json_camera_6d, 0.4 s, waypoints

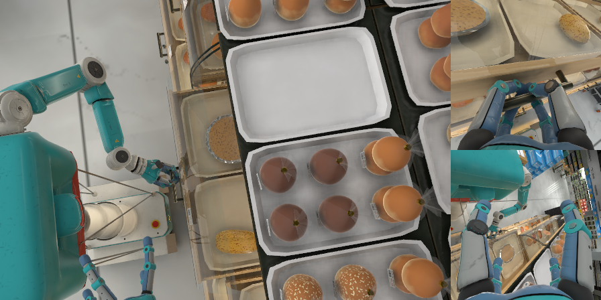R -188 208 642, -47 -62 63, 75 -66 -10, 126, tips 0 -73 123, 72 0 123, 0 72 123, -72 0 123. L -172 104 1293, 82 35 46, 27 47 -84, 0, tips 0 6 119, 5 0 117, 0 -5 117, -8 0 119. Camera 1310, 1 -18 -98
{"right": {"position": [-0.188, 0.208, 0.642], "rotation": [-0.477, -0.422, -0.771, 0.745, -0.660, -0.099], "gripper": 0.126, "thumb": [0.000, -0.073, 0.123], "index": [0.072, 0.000, 0.123], "middle": [0.000, 0.072, 0.123], "ring": [-0.072, 0.000, 0.123]}, "left": {"position": [-0.172, 0.104, 1.293], "rotation": [0.511, -0.810, -0.288, 0.270, 0.469, -0.841], "gripper": 0.000, "thumb": [0.000, 0.006, 0.119], "index": [0.005, 0.000, 0.117], "middle": [0.000, -0.005, 0.117], "ring": [-0.008, 0.000, 0.119]}}

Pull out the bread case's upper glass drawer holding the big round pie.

{"right": {"position": [-0.189, 0.208, 0.641], "rotation": [-0.478, -0.422, -0.770, 0.745, -0.660, -0.101], "gripper": 0.126, "thumb": [0.000, -0.073, 0.123], "index": [0.072, 0.000, 0.123], "middle": [0.000, 0.072, 0.123], "ring": [-0.072, 0.000, 0.123]}, "left": {"position": [-0.223, 0.111, 1.284], "rotation": [0.512, -0.810, -0.285, 0.263, 0.464, -0.846], "gripper": 0.000, "thumb": [0.000, -0.008, 0.110], "index": [-0.014, 0.000, 0.104], "middle": [0.000, 0.014, 0.103], "ring": [0.015, 0.000, 0.102]}}
